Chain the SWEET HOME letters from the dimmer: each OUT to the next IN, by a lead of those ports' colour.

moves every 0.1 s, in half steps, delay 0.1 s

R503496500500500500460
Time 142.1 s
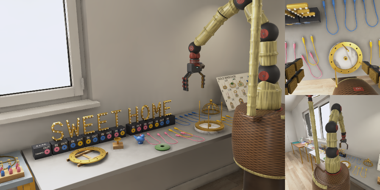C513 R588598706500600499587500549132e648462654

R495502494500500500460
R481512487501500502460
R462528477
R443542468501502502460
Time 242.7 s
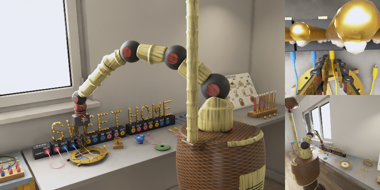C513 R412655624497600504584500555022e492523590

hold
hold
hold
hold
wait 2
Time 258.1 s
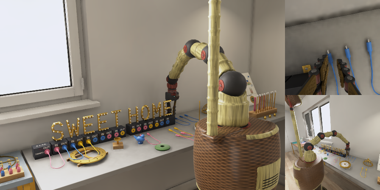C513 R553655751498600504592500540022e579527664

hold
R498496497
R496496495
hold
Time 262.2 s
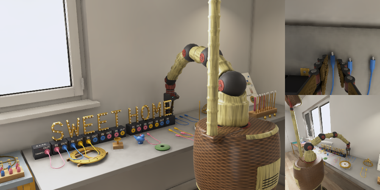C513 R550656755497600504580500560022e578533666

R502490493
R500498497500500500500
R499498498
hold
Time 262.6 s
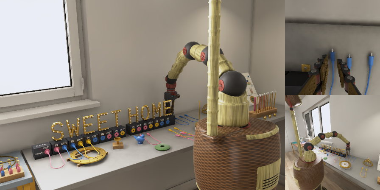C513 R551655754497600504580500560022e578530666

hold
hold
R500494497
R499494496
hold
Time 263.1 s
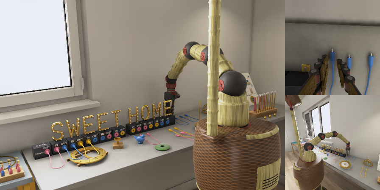C513 R551655754497600504580500560022e579530665

hold
hold
R502510499
R503524498
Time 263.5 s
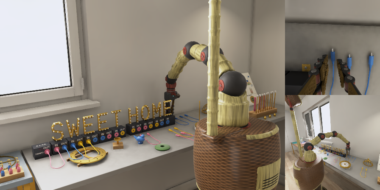C513 R551655754497600504580500560022e578529665

R504532495
R502528496
R500514497
hold
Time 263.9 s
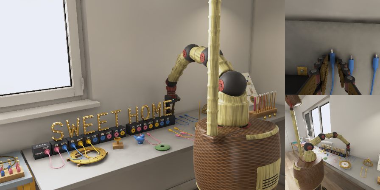C513 R551661754497600504580500560022e578533667

hold
R500498497500500500478
hold
hold
hold
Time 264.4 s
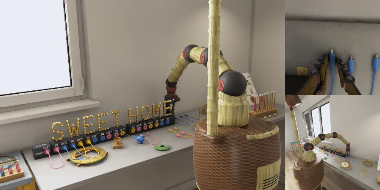C513 R551661754497600504580500560022e578534667

hold
R500498497
hold
hold
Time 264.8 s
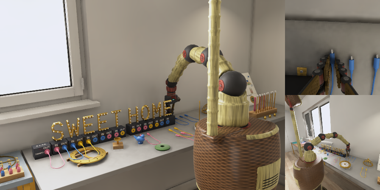C513 R551662754497600504580500560011e578534667

hold
hold
R500486497
R500470497
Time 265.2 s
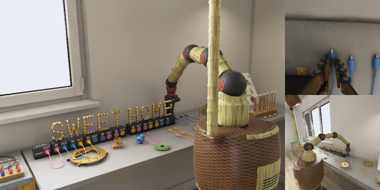C513 R551662754497600504580500560010e578534667

R500440500
R502416499
R506390501500502500500
R511374504500504500500
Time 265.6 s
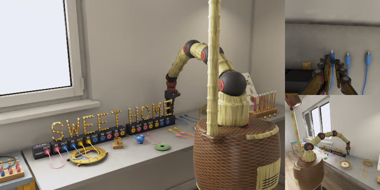C513 R552649754496600504580500560010e579527665

R517364509499504498500
R523364513499506498500
R524364514499506498500
R524362514500506500500
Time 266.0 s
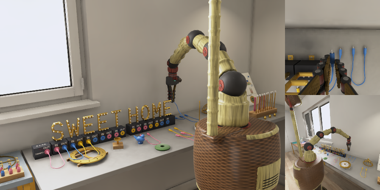C513 R555623756497600505582500557010e582513660

R520364510500506500500
R516364508
R510364503499502498500
R506364501
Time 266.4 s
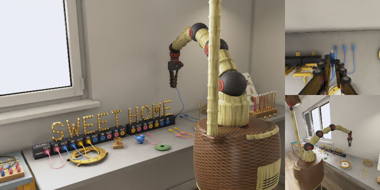C513 R559596759497600505584500554010e586503656

R500364497
R500364497
R498364494
R494366489
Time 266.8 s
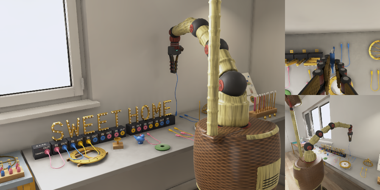C513 R559569759497600505584500554010e586497653

R487366483
R479366473
R472370461
R465378449
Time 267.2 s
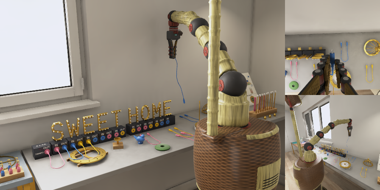C513 R556542756497600505584500554010e585497653

R453398440
R445420436
R433452436
R424474435
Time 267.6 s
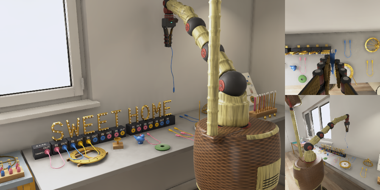C513 R547522745498600505584499554010e580496651

R414492425
R408494417
R402496406
R400496403
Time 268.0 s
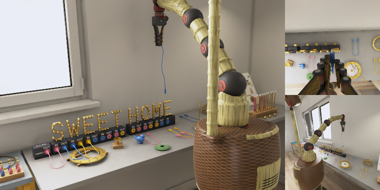C513 R529520731498600505584499554010e574485639

R397498400
R397498403
R397498403
R400496403
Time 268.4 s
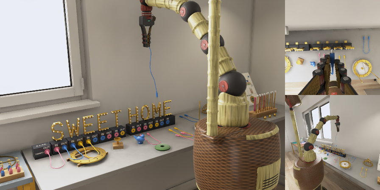C513 R507521711498600505584499554010e568477625

R402496404
R405498407
R413504413500500503500
R420512420
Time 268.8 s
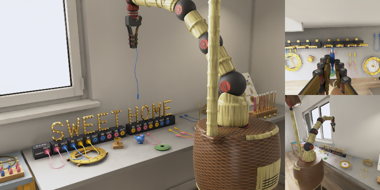C513 R487521691498600505584499554010e561475616

R430532430
R437556438
R446584446
R453606453
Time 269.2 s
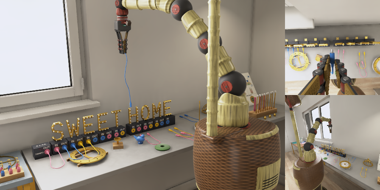C513 R472530678498600505584499554010e555475609

R463620463
R471624469
R483628478
R491630485
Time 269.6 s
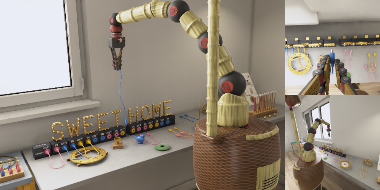C513 R464555670498600505584499554010e551477606

R497628492
R505626496
R525618496
R547608492
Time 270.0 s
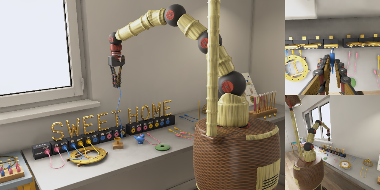C513 R463582668498600505584499554010e547481608

R570594486
R581586480
R575586472
R554590466
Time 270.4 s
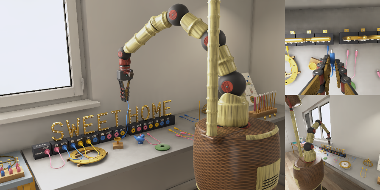C513 R476602665497600505584500554010e551481608

R504588454
R454576444
R422564439
R414558438498500501500
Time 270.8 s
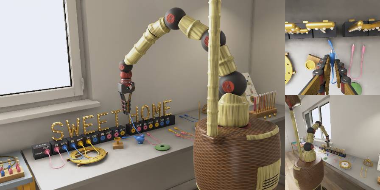C513 R474619656498600505584499554010e547485607

R414554438
R415552439
R413552441
R411552440
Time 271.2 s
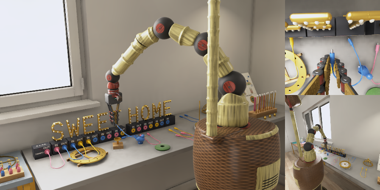C513 R456632643499600504584499554010e533496604

R412556442
R417560448
R438568472
R460570498
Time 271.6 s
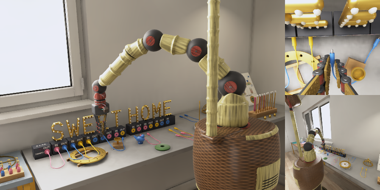C513 R438644632499600504584499554010e520511600

R478556517
R484532525
R493510518
hold
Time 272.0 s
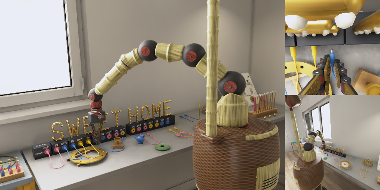C513 R432655635498600504584500554010e514523602

R502494499
hold
hold
hold
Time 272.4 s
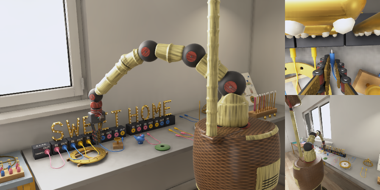C513 R432655635498600504584500554010e513524602

R504496502
R505496504
hold
hold
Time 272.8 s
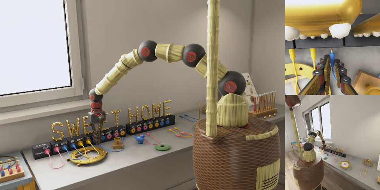C513 R433656636498600504584500554010e514524602

hold
R500494503
R495492506500498500500
R493494511
R496496511
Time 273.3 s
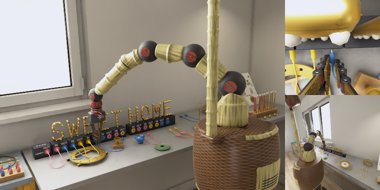C513 R432655637498600504584500554010e513524603

R496496511
R496492511
R494490515
R491490517
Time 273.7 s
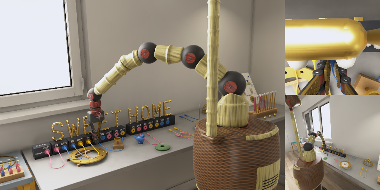C513 R431655638498600503584499555010e513526604

R489488519
R489488521
R489488521
R491490517
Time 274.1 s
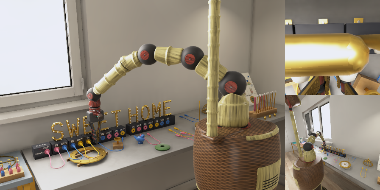C513 R430655639499600502584499555010e512528605

R496492508
R500494503
R504494499
R508496497
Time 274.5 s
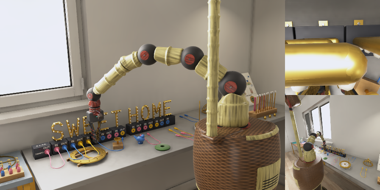C513 R430655640499600503584500555010e512528605

R508496497
hold
hold
R506496498500502500512
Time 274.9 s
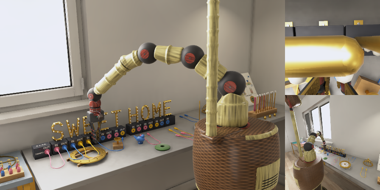C513 R430655640497600504584500555010e513526604

hold
R506496498500500500500
hold
hold
hold
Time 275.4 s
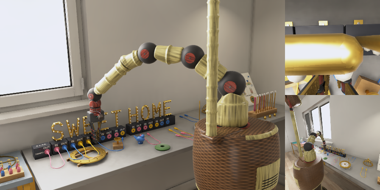C513 R430655639497600504584500555015e513526604

hold
hold
hold
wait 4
R503494498
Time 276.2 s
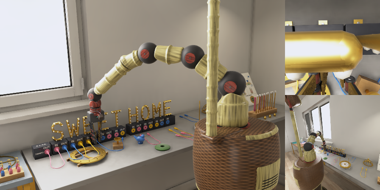C513 R430655639497600504584500555023e513526604

hold
hold
hold
R513484490
R528470484500502500500
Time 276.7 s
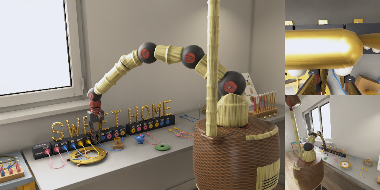C513 R430655639498600504584500555023e513526604

R554462491500512500500
R579466510500522500500
R594480533500532500500
R598490548500538500500
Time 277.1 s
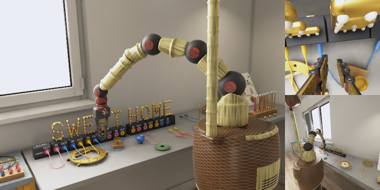C513 R442649639498600505589500546023e518516603

R598498555500540500500
R594498556500538500500
R585506558500536500500
R568516556502530499500
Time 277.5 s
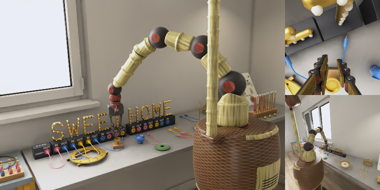C513 R461649650498600505598501520023e528508609

R538526546502518499500
R510526533
R499516516
Re480508513
